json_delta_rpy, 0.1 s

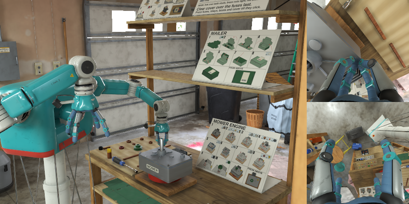R 386 -326 444, 1 1 -100, 0 100 1, 126, tips 0 -73 123, 72 0 123, 0 72 123, -72 0 123. L 426 377 159, 0 0 -100, -89 46 0, 0, tips 0 5 122, 7 0 122, 0 -6 122, -7 0 123. Base. Camera 906 -1187 751, -31 93 -21, 95 32 -2

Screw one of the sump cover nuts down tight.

{"left": {"position": {"x": 0.4, "y": 0.0, "z": -1.0}, "rotation": {"roll": 0.0, "pitch": 0.1, "yaw": -12.0}, "thumb": {"thumb_x": 0.0, "thumb_y": -1.0, "thumb_z": -1.0}, "index": {"index_x": -1.0, "index_y": 0.0, "index_z": -1.5}, "middle": {"middle_x": 0.0, "middle_y": 1.0, "middle_z": -1.5}, "ring": {"ring_x": 1.0, "ring_y": 0.0, "ring_z": -1.0}}}
